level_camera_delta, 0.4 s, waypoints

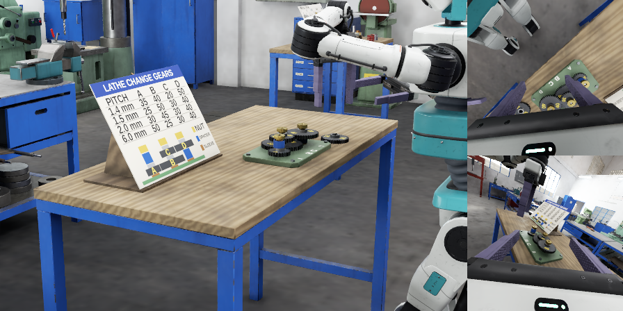R 422 405 2276, -90 7 -44, -44 -22 87, 128. L 296 400 2096, 0 100 0, -88 0 -47, 100. Base. Camera 1441, 0 26 97, 100 0 0

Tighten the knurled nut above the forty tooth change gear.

done
